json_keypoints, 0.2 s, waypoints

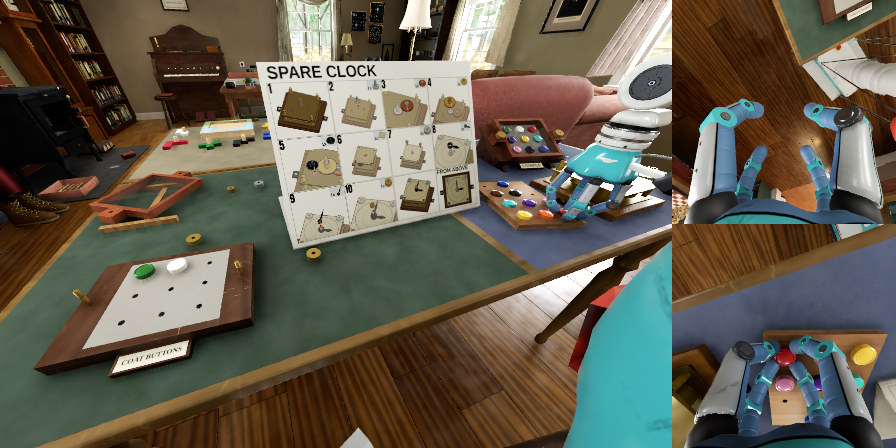R 163 -637 27, -1 0 -100, 98 18 -1, 21, tips 0 -15 124, 18 0 123, 0 19 124, -17 0 123. L 375 333 335, 0 0 -100, 0 -100 0, 61, tips 0 37 123, 37 0 123, 0 -37 123, -37 0 123. Base. Head -37 37. Camera 146 -52 270, 64 -48 -60, -60 -80 0
{"right": {"points": [164.2, -637.2, 147.1, 143.3, -640.5, 27.2, 183.4, -633.3, 26.9], "thumb": [0.0, -15.4, 123.8], "index": [17.5, 0.0, 123.5], "middle": [0.0, 18.7, 123.5], "ring": [-17.3, 0.0, 123.3]}, "left": {"points": [375.3, 333.6, 455.3, 374.9, 292.7, 335.4, 374.9, 374.0, 335.3], "thumb": [0.0, 37.3, 122.8], "index": [37.4, 0.0, 123.1], "middle": [0.0, -37.4, 123.1], "ring": [-37.4, 0.0, 123.1]}, "base": [0.0, 0.0, 0.000], "head": [-0.644, 0.646]}

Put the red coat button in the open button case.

{"right": {"points": [164.7, -636.6, 159.9, 151.3, -638.4, 40.0, 176.1, -633.9, 39.8], "thumb": [0.0, -8.6, 119.2], "index": [7.1, 0.0, 117.9], "middle": [0.0, 7.8, 117.9], "ring": [-7.7, 0.0, 117.8]}, "left": {"points": [375.4, 333.2, 455.4, 375.0, 292.0, 335.5, 375.0, 374.1, 335.4], "thumb": [0.0, 37.2, 122.6], "index": [37.8, 0.0, 123.1], "middle": [0.0, -38.0, 123.1], "ring": [-37.8, 0.0, 123.1]}, "head": [-0.642, 0.646]}
